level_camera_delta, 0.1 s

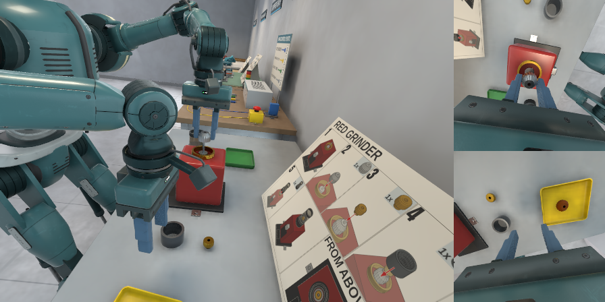R -89 296 289, 1 100 0, -15 0 -99, 48. L -33 218 547, 0 100 -1, -100 0 7, 31. Base. Camera 408, 5 43 90, 99 -11 0

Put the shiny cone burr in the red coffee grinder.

R500500500500500500500 L500506500500500500469 B500500500
